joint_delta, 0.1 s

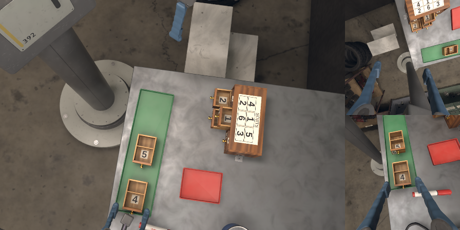R joints 85 34 -93 64 -95 104 -131, 591 -184 923, -28 39 -88, 81 58 0, 75. L joints 102 66 -70 130 -121 142 -155, 347 284 1139, 0 0 -100, 19 -98 0, 124. Camera 610 -40 1860, -15 15 -98, 69 72 0

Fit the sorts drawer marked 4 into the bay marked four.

R488496499493499490499500
